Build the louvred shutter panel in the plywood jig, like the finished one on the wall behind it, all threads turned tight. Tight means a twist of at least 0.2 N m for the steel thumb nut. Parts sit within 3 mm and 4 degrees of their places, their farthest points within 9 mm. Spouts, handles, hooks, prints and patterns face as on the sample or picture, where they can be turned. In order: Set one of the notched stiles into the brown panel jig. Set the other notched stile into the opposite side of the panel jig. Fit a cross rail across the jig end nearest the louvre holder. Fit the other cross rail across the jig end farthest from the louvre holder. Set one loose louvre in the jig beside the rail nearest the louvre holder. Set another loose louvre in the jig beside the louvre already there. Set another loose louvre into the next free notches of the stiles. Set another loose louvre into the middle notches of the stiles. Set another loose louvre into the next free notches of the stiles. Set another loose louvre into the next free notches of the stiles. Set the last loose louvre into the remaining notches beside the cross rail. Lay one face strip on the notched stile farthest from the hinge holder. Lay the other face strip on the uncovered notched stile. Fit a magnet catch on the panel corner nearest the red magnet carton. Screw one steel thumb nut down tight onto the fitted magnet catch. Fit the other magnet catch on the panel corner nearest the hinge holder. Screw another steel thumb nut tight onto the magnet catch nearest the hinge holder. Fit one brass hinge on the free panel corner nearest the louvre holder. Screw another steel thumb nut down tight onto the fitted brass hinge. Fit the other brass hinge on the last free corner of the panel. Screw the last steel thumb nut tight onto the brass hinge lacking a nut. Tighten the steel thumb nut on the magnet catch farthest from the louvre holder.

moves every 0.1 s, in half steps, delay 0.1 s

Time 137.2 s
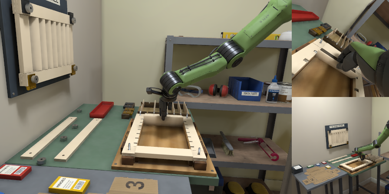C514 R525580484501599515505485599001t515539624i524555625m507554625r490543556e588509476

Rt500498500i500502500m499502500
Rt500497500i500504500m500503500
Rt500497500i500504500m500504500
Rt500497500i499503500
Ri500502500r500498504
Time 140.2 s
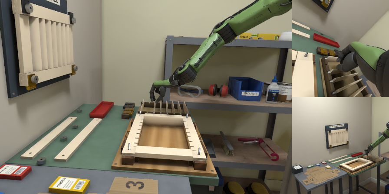C514 R518570523476595522425468558007t514536625i524559625m506558625r490540566e598485522

R487500559502468486500
R489502555499470485500
R492504552497470484500
R497510541492470485500
R503514530490470486500
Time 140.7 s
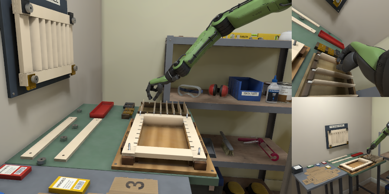C514 R515571538484597515408479533007t514536625i524559625m506558625r490540566e596476525

R509516524489470488500
R514518521488470492500
R516516516490476497500
R512512508494482500500
R507506504
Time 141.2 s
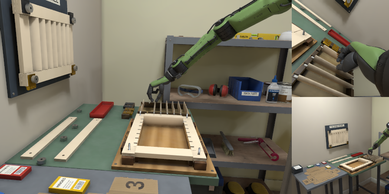C514 R518576543489599502401489510007t514536625i524559625m506558625r490540566e598481525

R502502501498498499500
hold
hold
R503512499501500503500
R505524497501500504500
R503526497501500504500
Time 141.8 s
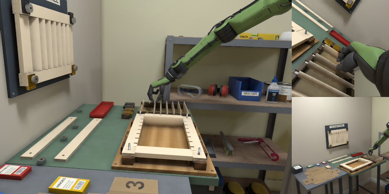C514 R519577544488599501401488508007t514536625i524559625m506558625r490540566e599484524

R501520498501500504500
R501510498
hold
hold
hold
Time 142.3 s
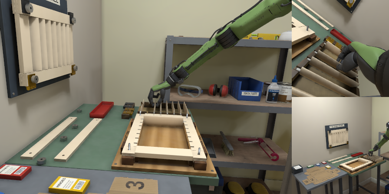C514 R520582543486599501401486507007t514536625i524559625m506558625r490540566e600490520

Rt501506500i500495500m500495500
hold
Rt500506500i500494500m500495500
Rt501506498i499498499m500498499
Rt501514495i498495498m499495497r500501498
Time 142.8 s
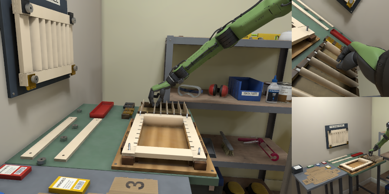C514 R520582543486599501401486507002t515538626i524555626m506555626r490540566e600490520

Rt502521491i498492496m499492495r500500497
Rt502522491i498490496m499490495r500500497
Ri498489496m499489495r500500497
Rr500500497
Rr500500497
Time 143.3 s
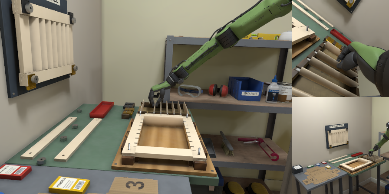C514 R520582543486599501401486507000t515540625i524555626m506555626r490540563e600490520

hold
R499494502r500501497
R497482501499500497500
R496464501500500494500
R496450499506500489500r500501498
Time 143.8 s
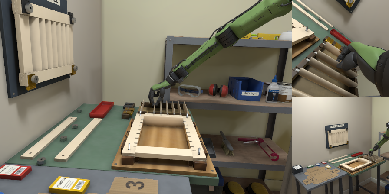C514 R519580543486599501401486508000t514540625i524555626m505555626r490541558e600488522

R489448494509508492500
R480456491511520499500
R478470489512526508500
R485480489510530514500
R493484489510530516500
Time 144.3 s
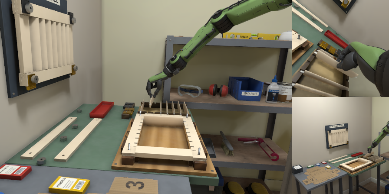C514 R515569542490599510403488519000t514540625i524555626m505555626r490542556e594471526

R497486489509530518500
R502486488508530520500
R505484485508528520500
R509484484508528520500
R512484483508530520500
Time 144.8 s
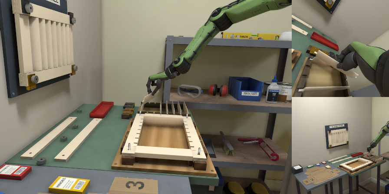C514 R514565540478595523415470543000t514540625i524555626m505555626r490542556e592469525

R514486471507530519500
R516490450503530516500
R518494432498532514500
R516496419494534511500
R515496414491534508500
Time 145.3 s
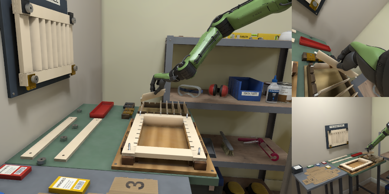C514 R518561529471590533436456563000t514540625i524555626m505555626r490542556e595479523

R513496414488534505500
R512498418487534502500
R509498421485532500500
R507498425486532498500
R507498427487532496500
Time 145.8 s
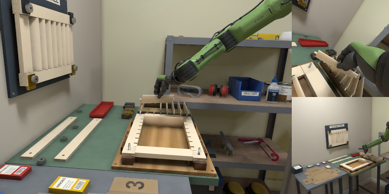C514 R521561506478592532462462584000t514540625i524555626m505555626r490542556e595496511

R506498428485532495500
R502500429485532495500
R502504429483530494500i497489495m500489494r500501499
R499510430483530494500
R502524440485526493500
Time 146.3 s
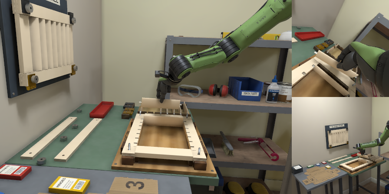C514 R522561486491597523488476596000t514540625i524555626m505555626r490542556e590506491

R509540452488522492500
R513546466490518493500
R510538476493512496500
R507524485495506496500
hold
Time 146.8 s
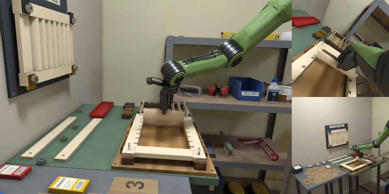C514 R524571474500599513506487599000t514540625i524555625m505555625r490543555e587509475

hold
hold
R497502501
R497508503
R497514503497500501500
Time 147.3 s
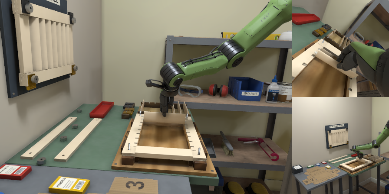C514 R525572473501599512507488599000t514540625i524555625m505555625r490543555e587509473

R499520502
R499524502496500501500
R499524502
R500520500t501521492
R500516500498500499500
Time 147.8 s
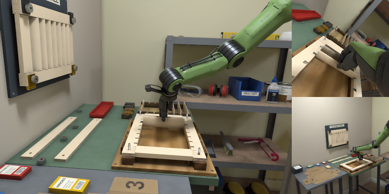C514 R524578474501600510507490599000t514540625i524555625m505555625r490543555e587509471

R500510500498500499500
R500506500
R500504500
hold
hold
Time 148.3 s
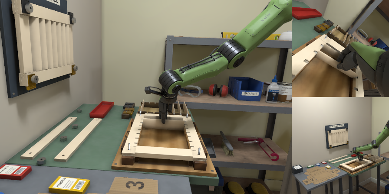C514 R524580474501600508507492599000t514540625i523555625m505555625r490543555e587509470

R500500500
hold
hold
hold
R500500500
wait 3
Rt501515494i498493497m500493496
Rt500505499i500498499m500498499
Rt500499500i500501500m500501500
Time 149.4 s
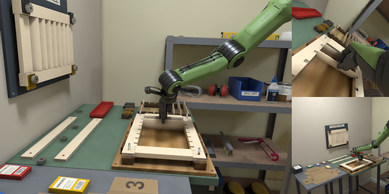C514 R524580474501600509507491599000t514539625i523555625m505555625r490543555e587509470

Rt500498500i500502500m500502500
Rt500497500i500503500m500503500
Rt500495500i500504500m500504500r500500501
Rt501495499i500505500m500504500r500498505
Rt501497499i500502500m501502500r500497506
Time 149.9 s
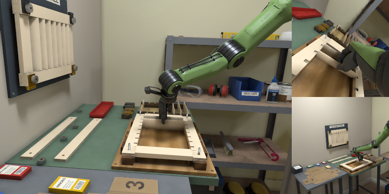C514 R524580474501600509507491599008t514535625i523558625m505558625r490543555e587509470

Rr500497507
Rt501500500r500499506
hold
hold
R501492498
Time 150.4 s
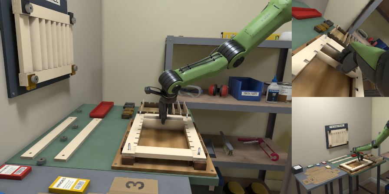C514 R524580474501600509507491599013t515532624i523560625m506560625r490540565e587509470

R501482498502500501500
R500474500504500501500
R502472501504500499500
R502480501
R500492500
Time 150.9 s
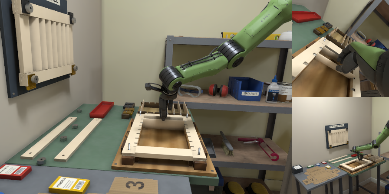C514 R524575474501599511507489599013t515533624i523560625m506560625r490540565e587509472

hold
hold
R495490515503492505500t500502500m500499500
R492480533506484508500t501509498i500497499m500496498r500500499
R495478549510476509500t500503499i500499500m500499499r500500501
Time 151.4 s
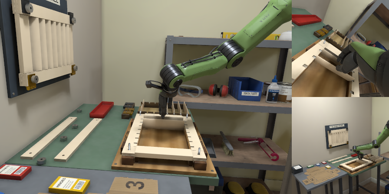C514 R523573476499599513503487599011t515534624i523560625m506560625r490540565e587509474

R501482557512468508500t501508497i499496499m500496498r500500499
R504490560512466508500t500499501i500501501m500501501r500500501
R506496559513466506500t500505499i500498500m500498500r500500499
R507500557511464506500t501510496i499495498m500496498r500500497
R505502556511464506500t499496501i501500500m500501501r500500501
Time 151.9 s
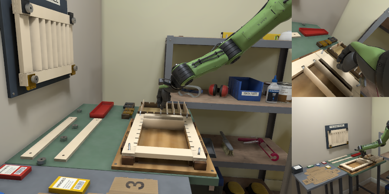C514 R523569492487597521475476594001t516541623i523558625m506557624r490540565e594507495

R504502558510464503500i501502501
R504500558510464501500
R502500559508464501500
R501502561509464499500
R500502565508464494500
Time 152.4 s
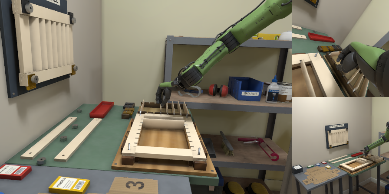C514 R524570508477594523446468578007t515536624i524558625m506558625r490540566e599496515

R499502567508466494500
R496502570507466490500
R493502573506466487500
R493502575505468485500
R493502573504468482500
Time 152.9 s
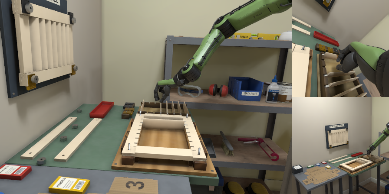C514 R523570527478595522421470553008t515536624i524558625m506558625r490540566e598478525

R494506559498470480500
R497510543494470479500
R501514530490470480500
R505514523487470481500
R513514519485470482500
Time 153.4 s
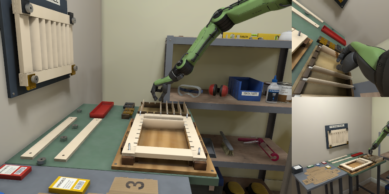C514 R523573540491599513405488529008t515536624i524558625m506558625r490540566e595470527

R516514516483472486500
R517512512486476491500
R514508509491482495500
R510504503494490498500
hold
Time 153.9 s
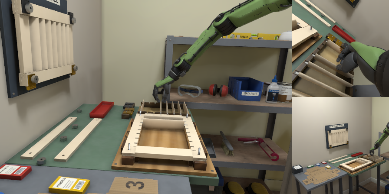C514 R527576543500600500400500508008t515536624i524558625m506558625r490540566e598474528

hold
hold
R503512499501500503500
R505526497500500506500
R504528499500500506500
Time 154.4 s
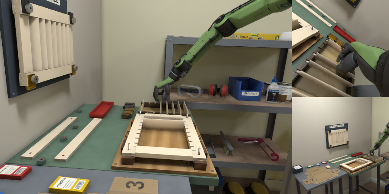C514 R528578543498600500400498507008t515536624i524558625m506558625r490540566e599476528

R503520499501500504500
R501510498
hold
hold
R500500500
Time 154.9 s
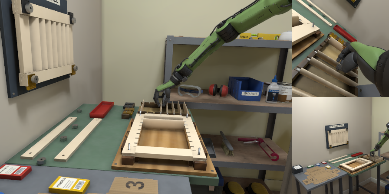C514 R528582543496600500400496507008t515536624i524558625m506558625r490540566e602482526

Rt500504500i500495500m500496500
Rm500495500
Rt500504500i500494500m500495500
Rt500501499i499498499m500499499
Rt501509497i498495498m500497498r500500498
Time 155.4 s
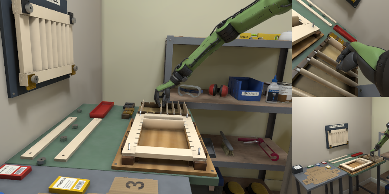C514 R528582543495600500400495507003t515537625i525555626m506555626r490540566e602482526

Rt502517493i498493496m500494496r500500497
Rt503521492i498490496m499492496r500500497
Rr500500497
Rt502518493m499492496r500500497
Rr500500497
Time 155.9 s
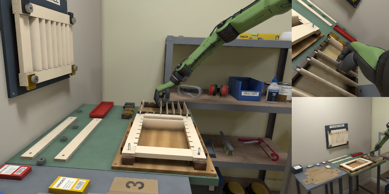C514 R528582543495600500400495507000t515539624i524555626m505555625r490540562e602482526

Rr500500497
R500498500
R500488500r500501497e500490500
R500474500e500474500
R503460499e499460502
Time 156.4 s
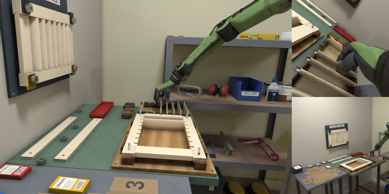C514 R528580543496600500400496507000t515539624i524554626m506555625r490541558e602482526

R503458499r500501499e503460499
R501468498e503470499
R501486498e503488499
R500498500r500501499
hold
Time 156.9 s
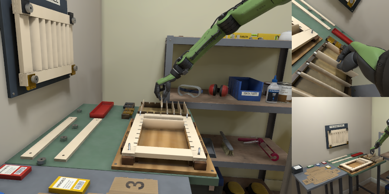C514 R528573542496600500400496507000t515539624i524554626m506555625r490542556e602473526

hold
hold
R492484498504504499500
R485470493511510499500
R483468486512520502500
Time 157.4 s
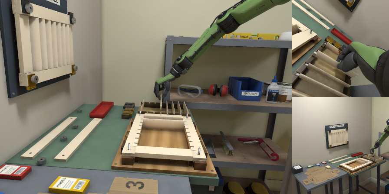C514 R527571543496600503401496510000t515539624i524554626m506555625r490543556e601472527

R485474481512528508500
R488476479513530513500
R493476477513530517500
R499478470511530518500
R503482459508530521500
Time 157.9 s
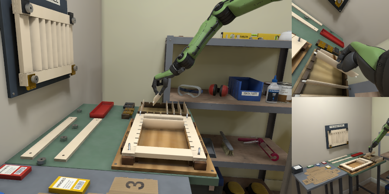C514 R523564537488598516407484534000t515539624i524554626m506555625r490543556e596462527

R508488437502530520500
R512494418496530520500
R512496411494532517500
R509496415494532513500
R505498420491532510500
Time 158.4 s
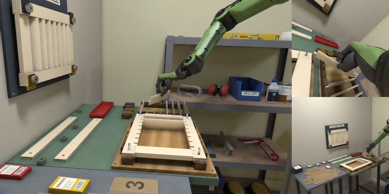C514 R525561518477595520425469559000t515539624i524554626m506555625r490543556e598470525

R502498423489534507500
R500498427491536503500
R499498430491536501500
R499500432490534499500
R498500434489534496500
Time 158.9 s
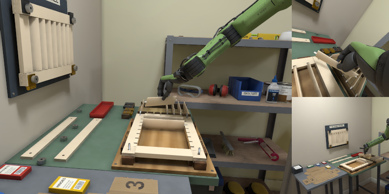C514 R525561498479596519450472582000t515539624i524554626m506555625r490543556e600489513

R495498436489534496500
R494498435489534494500
R494500435487534494500
R492500432487534494500i497489495
R492506434485532493500
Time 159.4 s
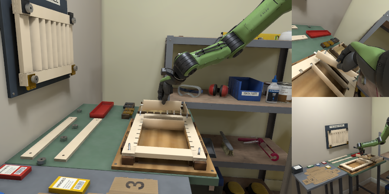C514 R523561480489598514478484596000t515539624i524554626m506555625r490543556e595500492

R491514436485530493500
R498532447488528492500
R507544458490524493500
R512542470492518493500
R509532480495512496500
